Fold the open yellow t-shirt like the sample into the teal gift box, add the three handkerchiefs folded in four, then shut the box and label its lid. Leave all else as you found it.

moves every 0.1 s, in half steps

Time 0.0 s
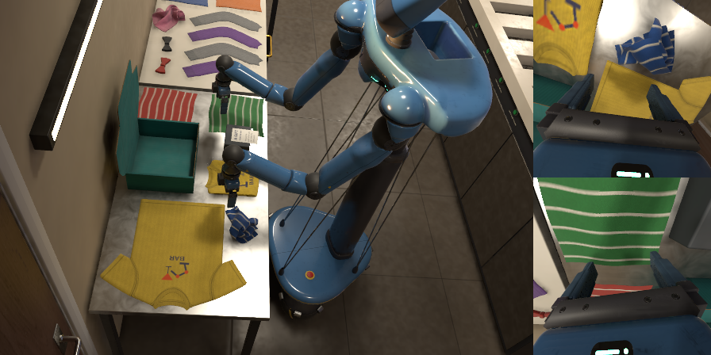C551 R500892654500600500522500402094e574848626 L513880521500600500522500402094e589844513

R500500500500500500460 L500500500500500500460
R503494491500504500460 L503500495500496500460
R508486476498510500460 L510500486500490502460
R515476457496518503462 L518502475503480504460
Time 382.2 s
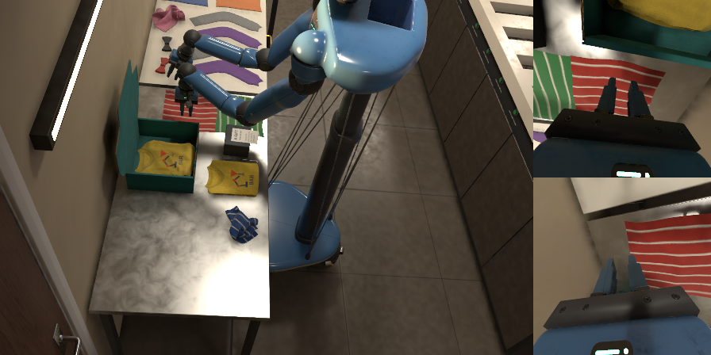C551 R443881678462593500593538500024e543832664 L463891632499600500400499500024e526832582

R502536500e500540500 L502536500e500540500
R500532500e498540500 L502532500e500540500
R500520500e498534500 L500520500e498534500
hold
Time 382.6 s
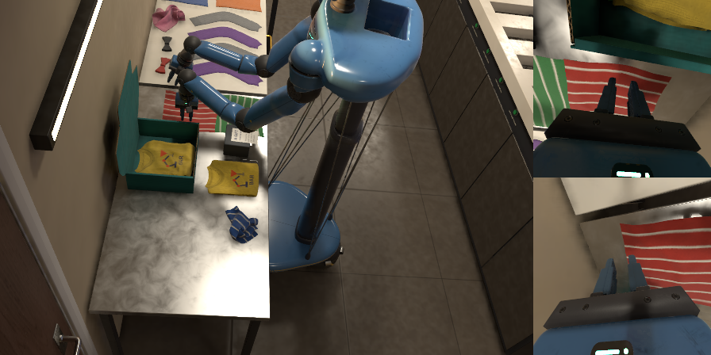C551 R443887678462593500593538500024e544841664 L464897632500600500400500500024e526840582

hold
hold
R502502498
hold
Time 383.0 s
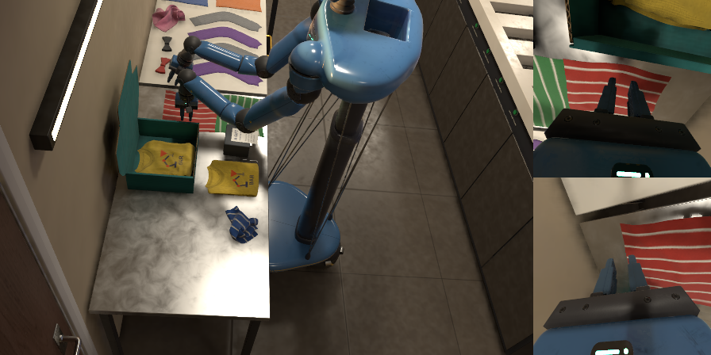C551 R443887678462592500592538500024e543841664 L463897632499600500400499500024e526840582

R504504501502500498540 L500502500500500500540
R515508504501500492540 L502502502500500500540
R529514504500500488540 L504504501500500498540
R539520506499500482540 L507506503502500498540
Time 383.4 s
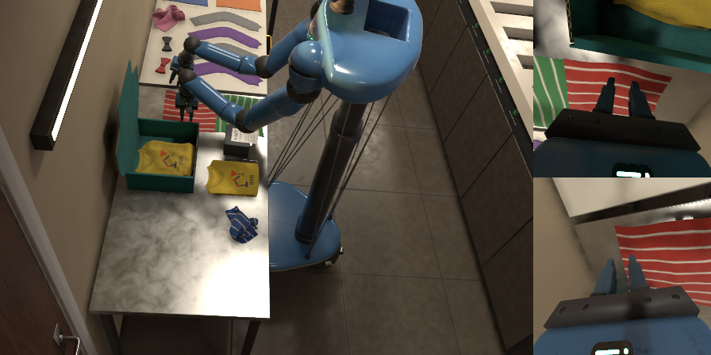C551 R446889678467594500594533500024e544841664 L464898632500600500400500500034e526840582

R546526507501500478540 L505508503502500500534
R546530509501500478530 L504512501
R544532507501500478500 L502514502
R539534506499500480500 L502516500
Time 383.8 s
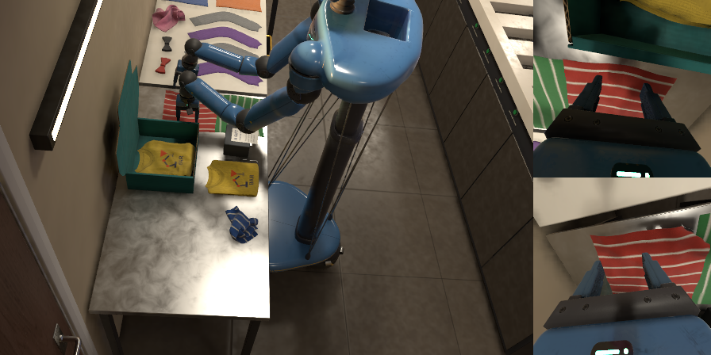C551 R456896680483599501599517500067e544841665 L465900632500600500400500500068e527840582

R535536507499500482500 L500518500500502500500
R535540507499502482500 L500522500
R531536505500502484500 L500520500
R523528505500500488500 L500516500
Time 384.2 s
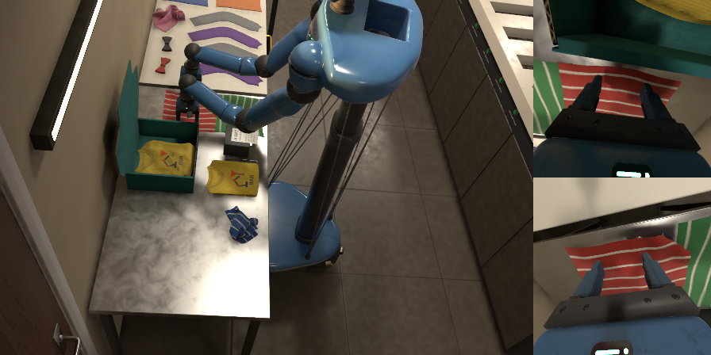C551 R463904682496600500600504499067e544841665 L465905633500600500400500501068e526840582

R513518504501500492500 L500512500
R506508501
hold
hold
